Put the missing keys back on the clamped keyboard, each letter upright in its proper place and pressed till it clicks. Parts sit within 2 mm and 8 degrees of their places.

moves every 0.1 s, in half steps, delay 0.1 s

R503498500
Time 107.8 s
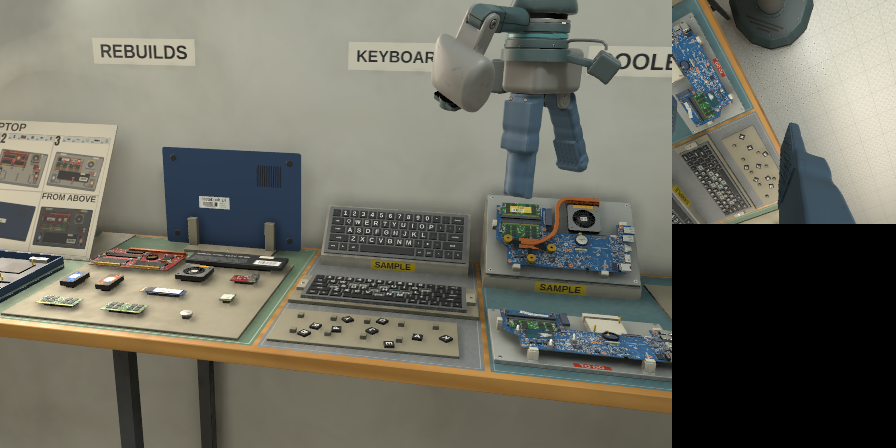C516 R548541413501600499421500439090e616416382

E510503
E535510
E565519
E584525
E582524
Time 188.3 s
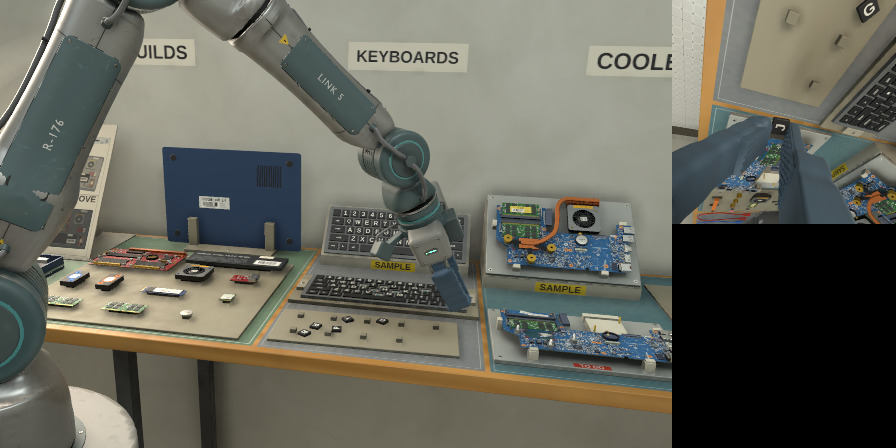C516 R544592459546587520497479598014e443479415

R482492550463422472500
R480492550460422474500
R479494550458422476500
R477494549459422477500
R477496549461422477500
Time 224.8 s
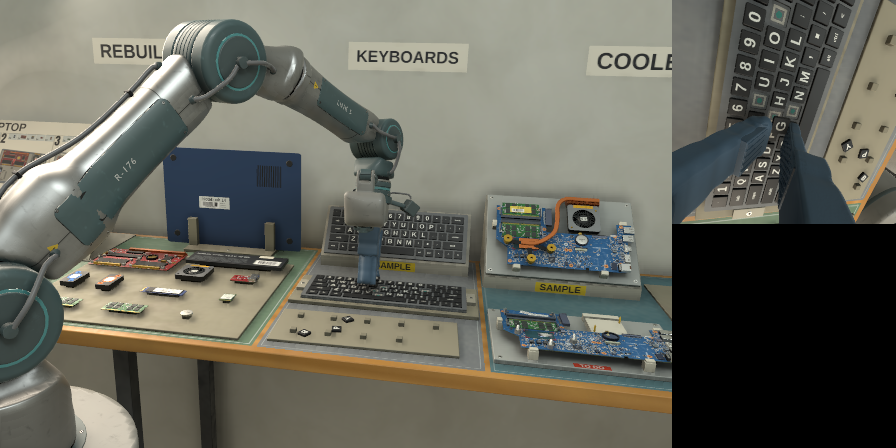C516 R512603500494595469479469407014e455505455

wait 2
R498500498500498500500
R496502499
R496504499
R498506498
R500506498
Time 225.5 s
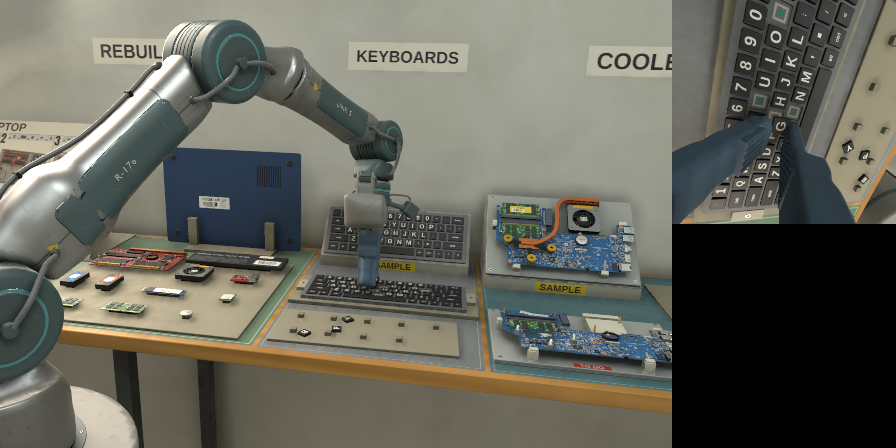C516 R511604500494595469480469407014e455505455

R500504498
R498502498
hold
hold
hold
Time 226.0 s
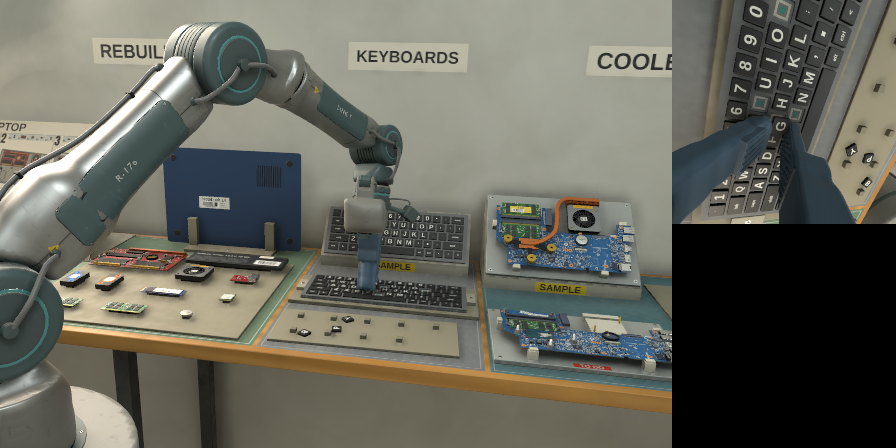C516 R511605500494595469479469407014e455506455

R500496498500500502504
hold
R500498498500500500500
hold
hold
hold
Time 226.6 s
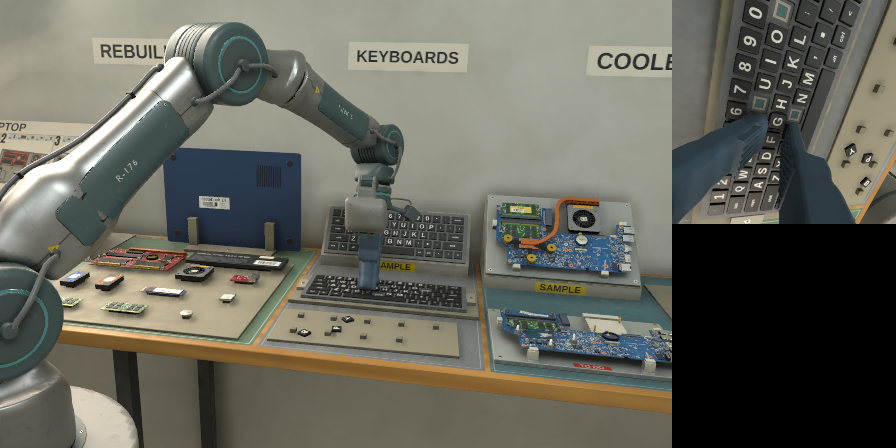C516 R512605500493595469480469407018e455506455

hold
R498494500
R498490500502500502500
R499490506515502505500
R502492510527504511500
R503492512529504512500
R502496510525504511500
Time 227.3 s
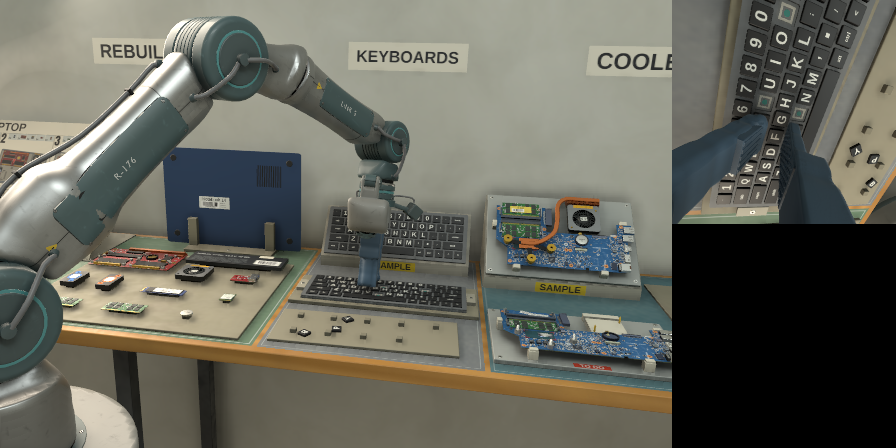C516 R512604501489597479479478405018e456504452

R499500506514502507500
R498502500
R498504500
R498502499
hold
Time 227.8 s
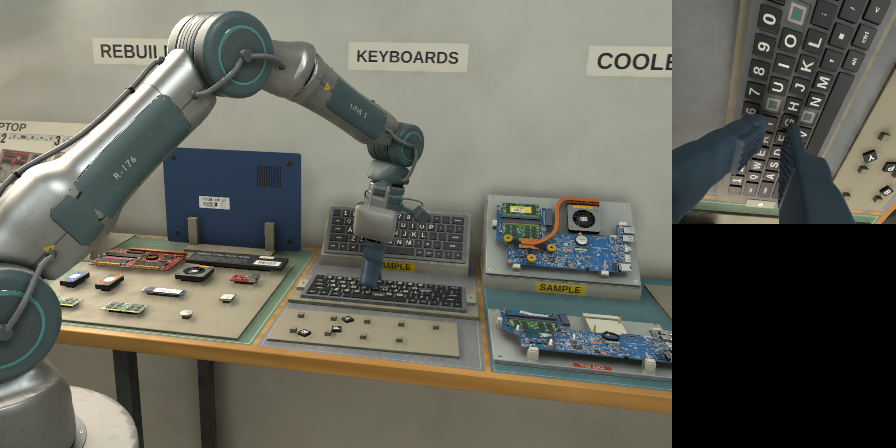C516 R512605503484598491479487403018e458503449

R494498499
hold
R494498501
hold
hold
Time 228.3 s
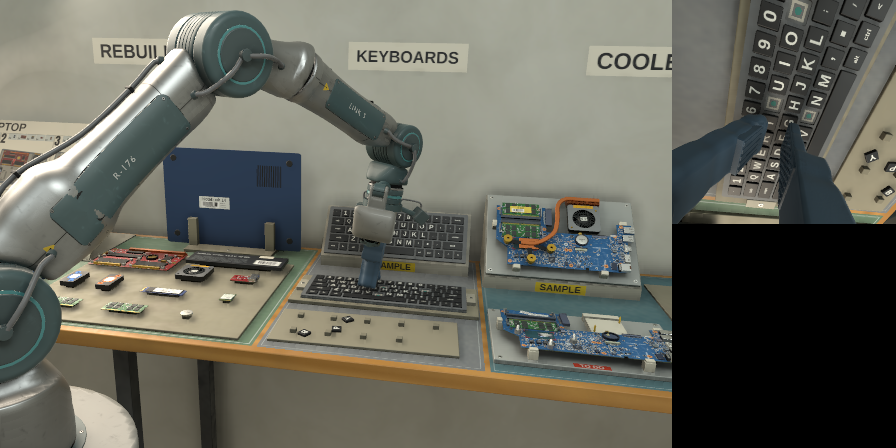C516 R512605503484598491479487403018e457503450

R498506499
R498512499
hold
hold
R498500499
